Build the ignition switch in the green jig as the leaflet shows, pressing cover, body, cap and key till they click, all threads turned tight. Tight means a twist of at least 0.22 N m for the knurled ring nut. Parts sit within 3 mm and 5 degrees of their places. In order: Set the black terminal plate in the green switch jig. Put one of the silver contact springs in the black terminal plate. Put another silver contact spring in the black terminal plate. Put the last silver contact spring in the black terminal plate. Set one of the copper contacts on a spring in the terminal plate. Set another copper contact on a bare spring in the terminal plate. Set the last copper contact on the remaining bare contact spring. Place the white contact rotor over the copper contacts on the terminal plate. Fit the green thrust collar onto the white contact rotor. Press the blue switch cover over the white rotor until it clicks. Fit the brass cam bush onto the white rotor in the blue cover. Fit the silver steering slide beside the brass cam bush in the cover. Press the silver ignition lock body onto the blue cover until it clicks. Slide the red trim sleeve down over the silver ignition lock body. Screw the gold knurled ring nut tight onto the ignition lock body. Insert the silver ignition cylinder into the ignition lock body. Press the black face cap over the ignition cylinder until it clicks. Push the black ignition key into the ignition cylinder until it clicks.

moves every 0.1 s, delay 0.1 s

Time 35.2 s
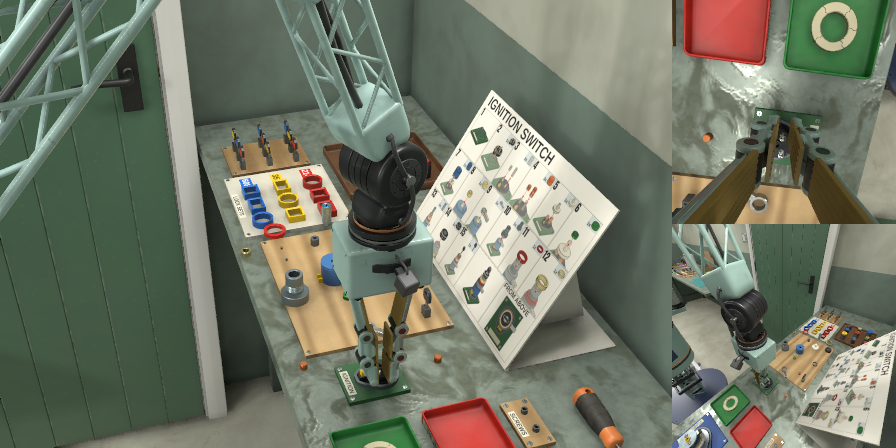C533 R510723493500600500404500472014e467532460

R516477509500501500500
R531484519499501500510
R542495526499501501500
R545506527500502500500
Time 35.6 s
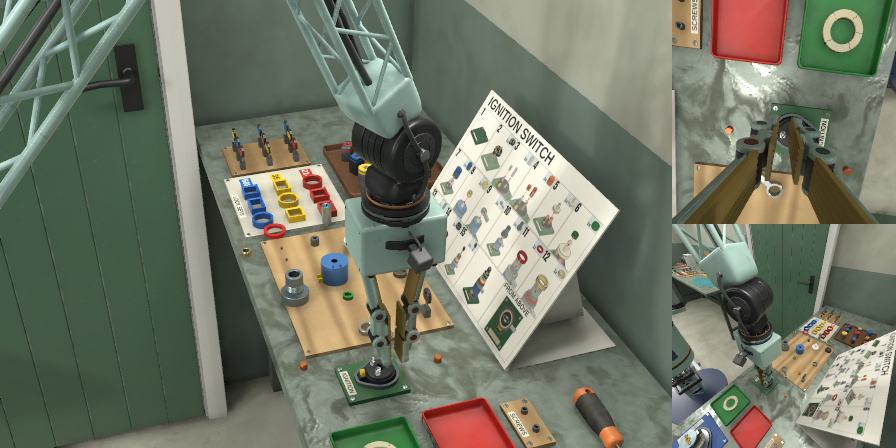C533 R519715498500600500404500473015e468533460

R539518522
R527522516501501499500
R514521508
R506516503
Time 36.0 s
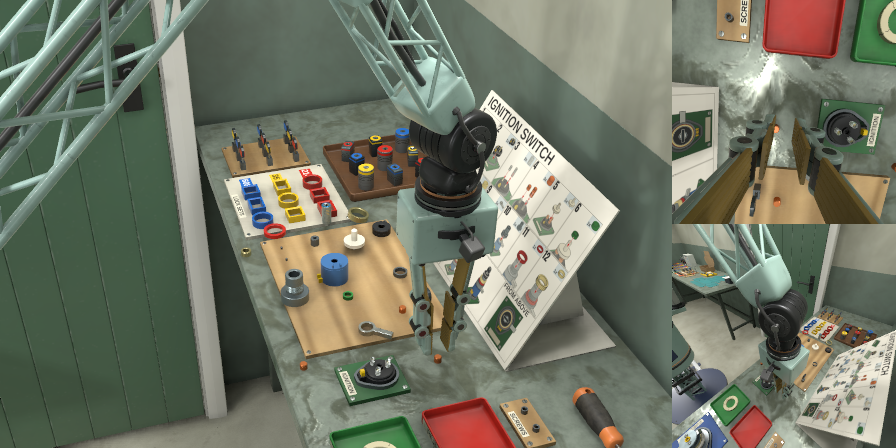C533 R533722506498600499403498475024e477544465

R501509501
R500504500
hold
hold
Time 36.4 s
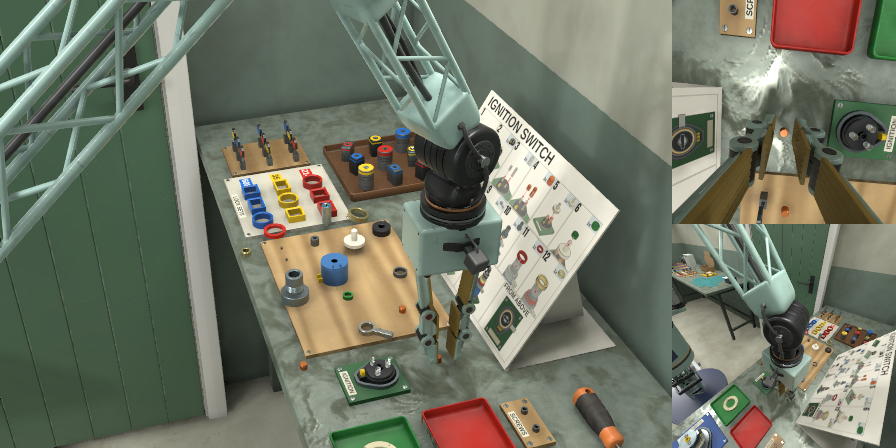C533 R534725506500600500403500475024e478545465

hold
R499504500
R499507500
R499510500
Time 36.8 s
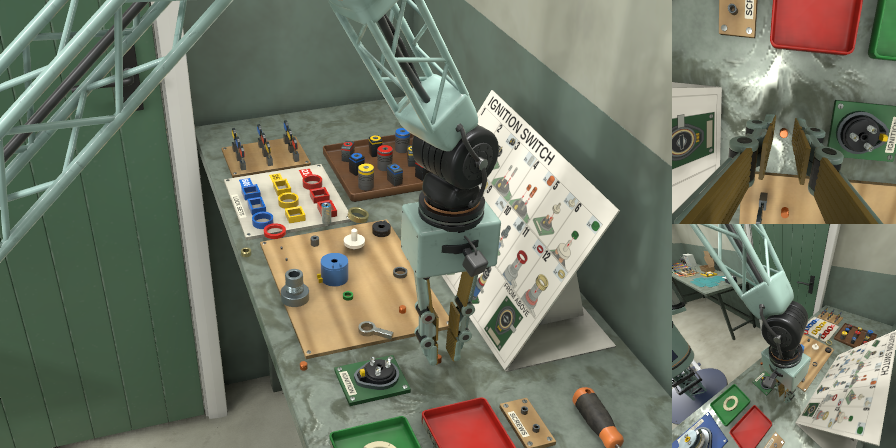C533 R534727506500600500403500475024e478546466

R499509500
R499507500
R500505500
hold
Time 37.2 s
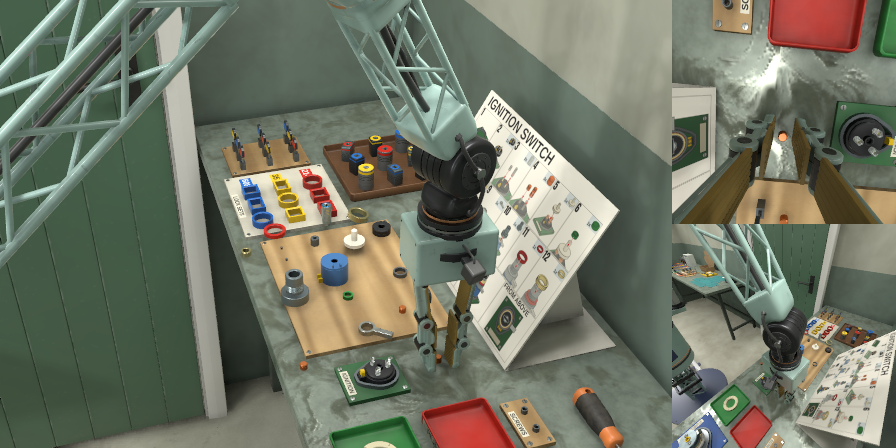C533 R533730506500600500403500475024e479548467

hold
R500500500500501500486
R500500500
hold
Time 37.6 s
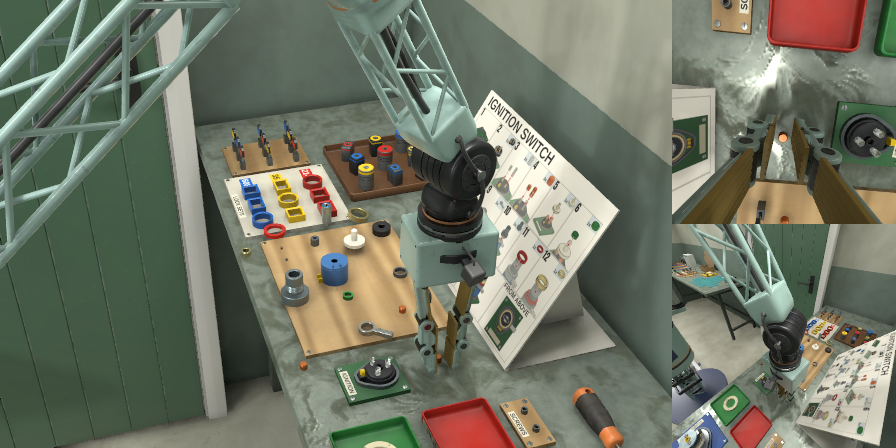C533 R533730506500600500403500476012e480548467

hold
R500500500500500500497
hold
hold
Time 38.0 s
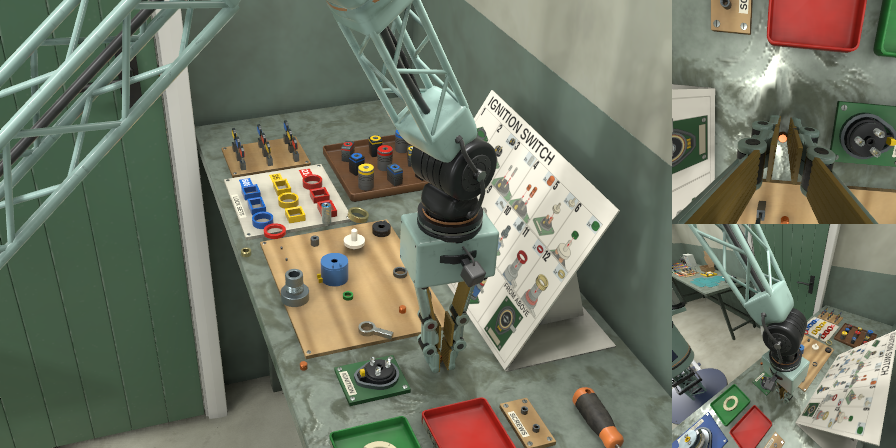C533 R533730506500600500403500476011e480548467

R500490500
R498480499
R488471493500499500500
R477472486
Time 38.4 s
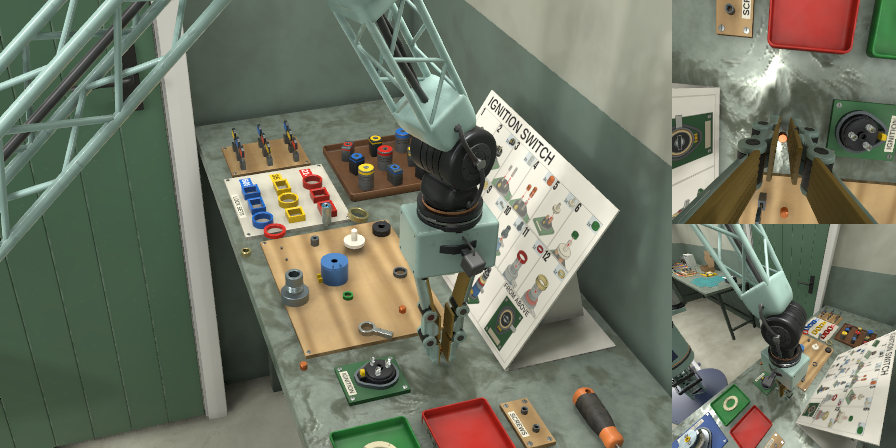C533 R531723505500600500403500476011e476542464

R466479478500498500500
R460490475
R463499477499498501500
R470502481
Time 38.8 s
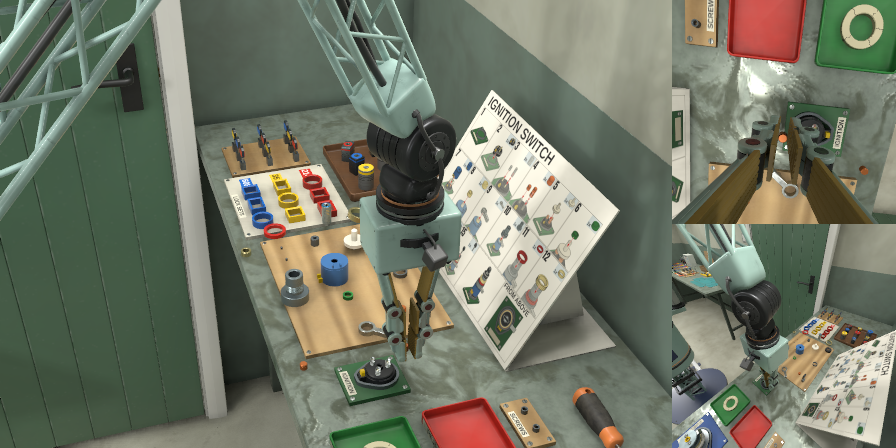C533 R516717496502600501404502473011e467531459

R480505487
R489506493
R496505498
R499503499
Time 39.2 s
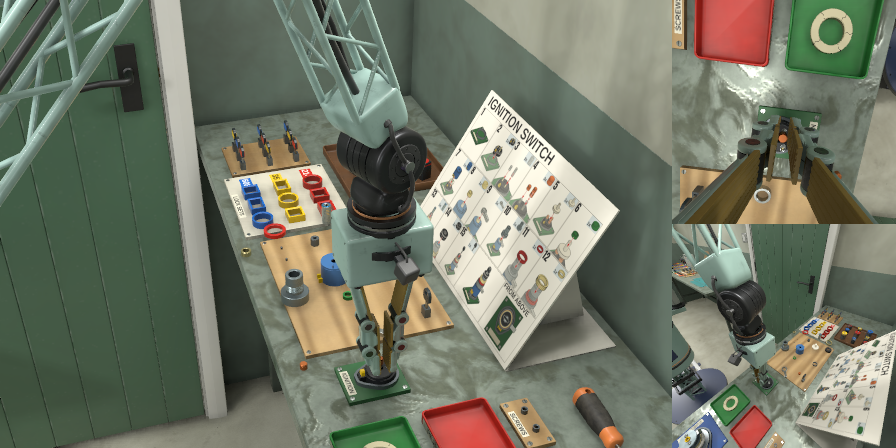C533 R510719493501600500404501473011e466530459

hold
hold
hold
R499502501
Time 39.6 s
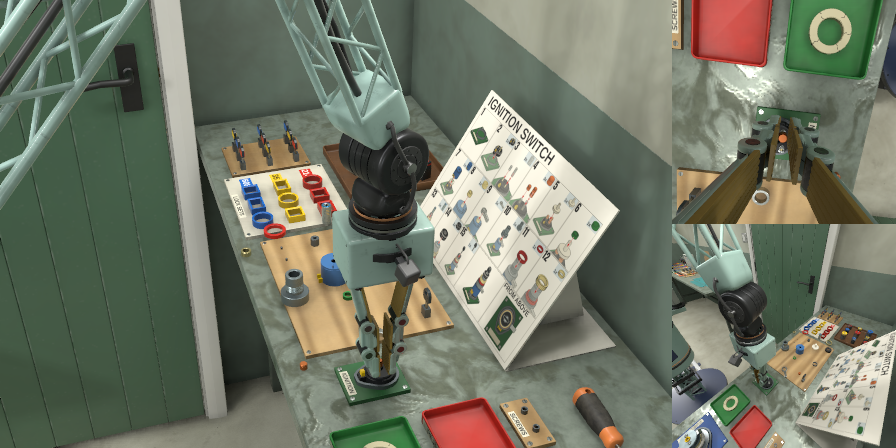C533 R510719493500600500404500473011e466530459

R499505501
R499506501
R500506500
R500506500
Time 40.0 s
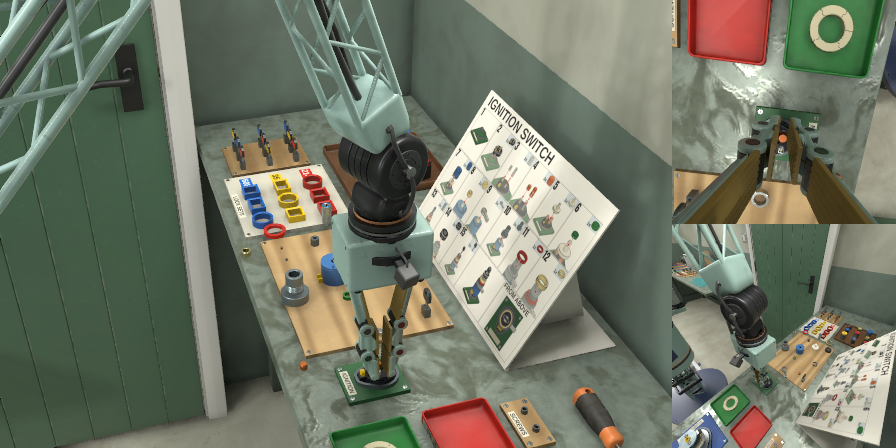C533 R510721493500600500404500473011e467532460

R500506500
hold
hold
R500501500
hold
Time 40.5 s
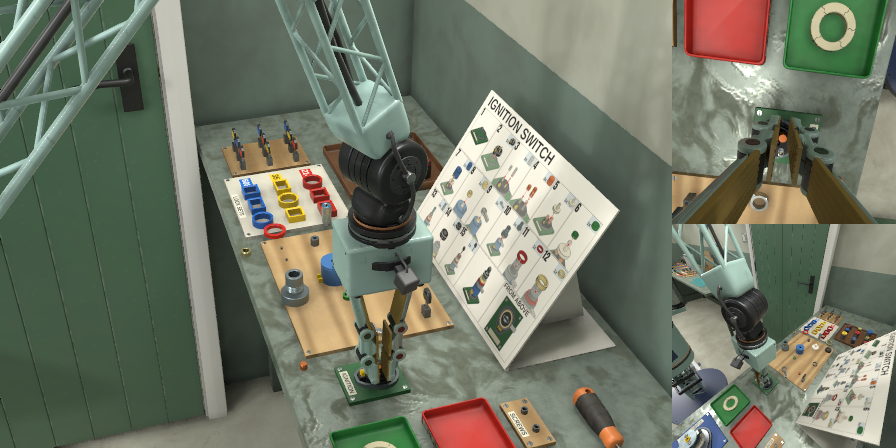C533 R510723493500600500404500473011e468533461

R500500500500500500507
hold
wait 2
R500499500
hold
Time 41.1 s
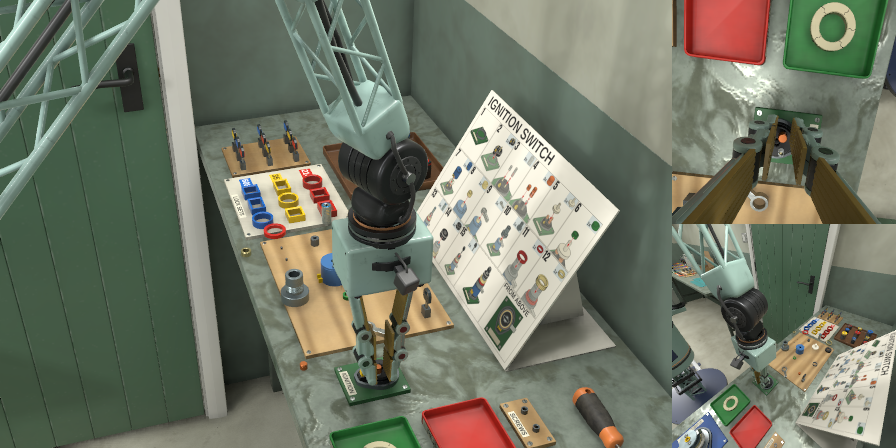C533 R510723493500600500404500473019e468533461

hold
hold
R500490500
R497480501500499500500
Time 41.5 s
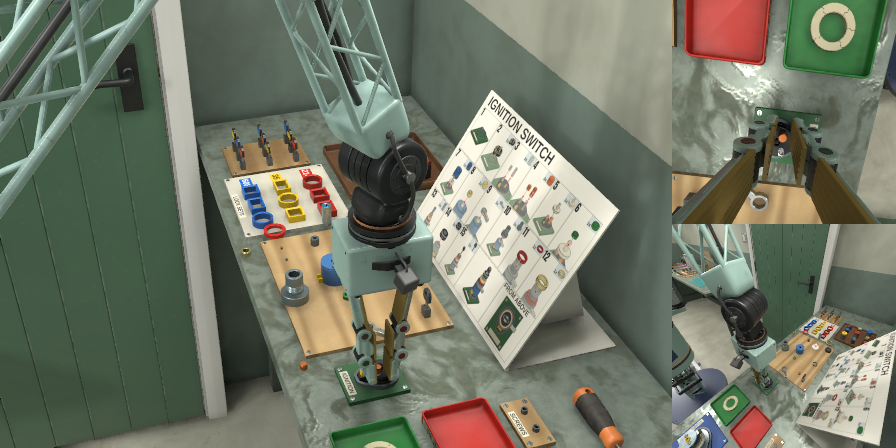C533 R510721493500600500404500473019e467531460

R480477506500495500500
R463484513500492500506
R450496518500489500500
R448507518500488501500
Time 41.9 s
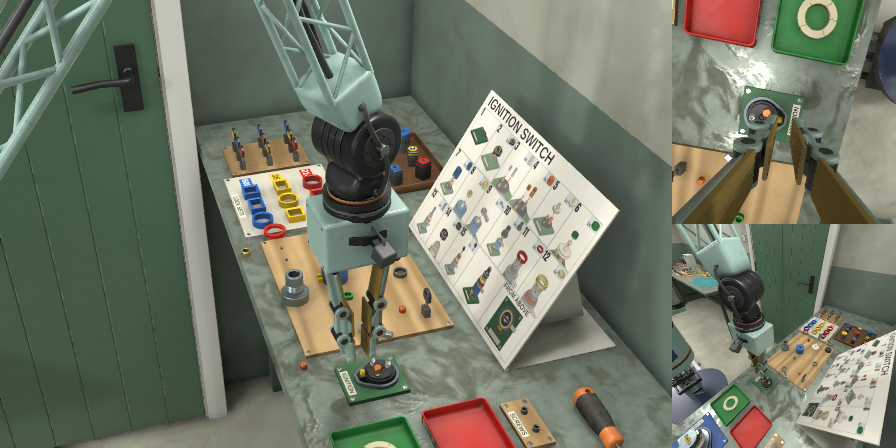C533 R496714498501600500407501462019e456524463

R457518514499489501500
R470523509500491501500
R485522505500494502500
R494516502
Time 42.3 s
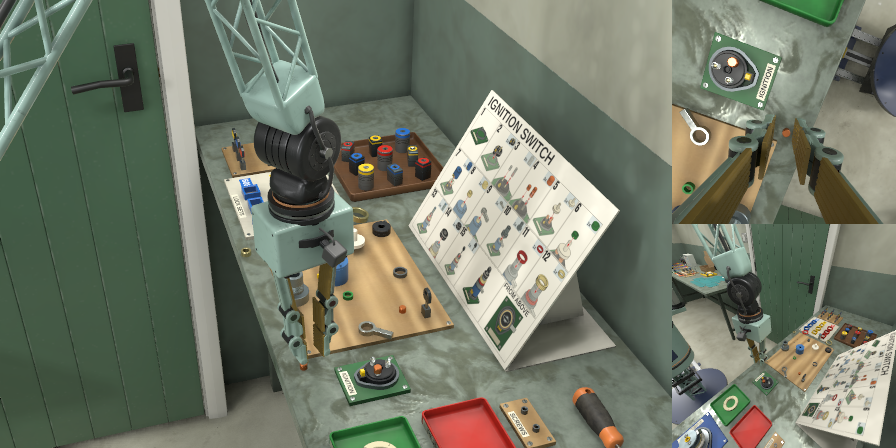C533 R483723503501600499413501450025e452528472

R499509501501499501500
R500504500
hold
hold
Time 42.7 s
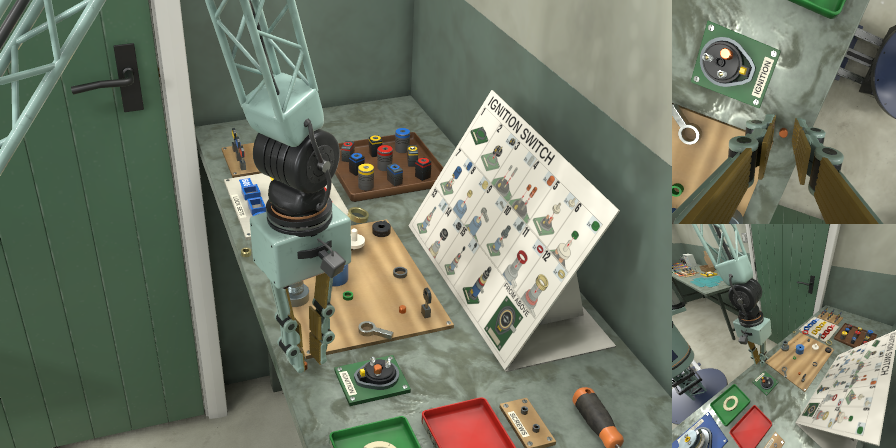C533 R482725503501600500414500450025e453530473

hold
R499503500
R499507500500500501500
R499509500
